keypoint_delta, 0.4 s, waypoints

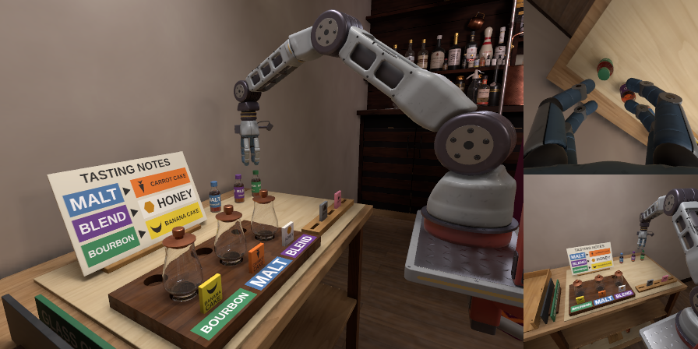R -50 181 1096, -1 100 0, 20 0 -98, 43, tips 18 -30 147, 18 30 146, -18 29 146, -18 -29 146. Base. Camera 336, -1 21 98, 100 3 0

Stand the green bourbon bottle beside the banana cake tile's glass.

R498500506502500501503500502t500500500i500500500m500499500r500500500 B500500500
